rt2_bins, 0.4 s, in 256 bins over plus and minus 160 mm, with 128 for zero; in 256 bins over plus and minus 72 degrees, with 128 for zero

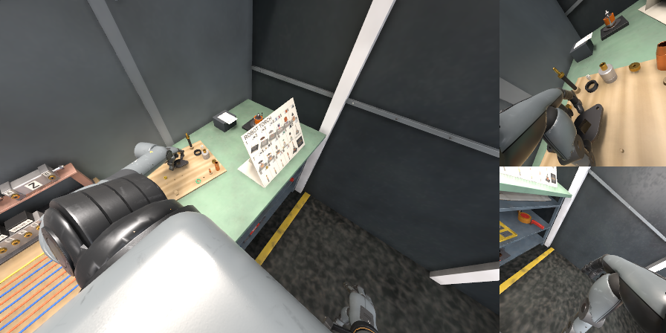R 293 -197 834, 1 1 -100, 100 0 1, 96, tips 17 -13 122, 29 106 123, 6 107 125, -18 107 121. L 296 715 852, 0 1 -100, -86 -50 0, 31, tips 16 -14 110, 27 -79 112, 6 -44 66, -13 -42 59. Base. Head 40 52. Camera 107 49 1544, 48 40 -78, 64 -77 0

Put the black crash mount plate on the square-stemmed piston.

0 128 128 128 128 128 128 0 128 128 128 128 128 128 128 128 128 128 128 128 123 116 139 128 128 90 213 128 126 127 128 130 126 128 127 127 128 128 128 128 128 128 128 128
